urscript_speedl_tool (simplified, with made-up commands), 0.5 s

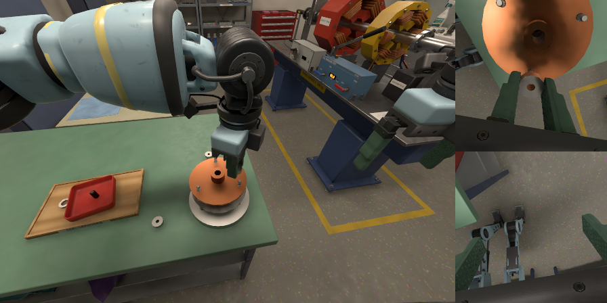R 291 219 197, 0 100 -1, 100 0 3, 110. L 17 282 238, -1 100 0, 42 0 91, 25. Base. Camera 450, 0 70 71, 100 0 0

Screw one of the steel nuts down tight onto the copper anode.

right: speedl(in_tool([0.000, 0.000, 0.000, 0.00, 0.00, 0.00]), a=5)
right: rq_move(0)
left: speedl(in_tool([-0.020, 0.002, 0.000, 0.00, -0.01, -0.13]), a=5)
left: rq_move(255)
set_base([0.000, 0.000, 0.000])
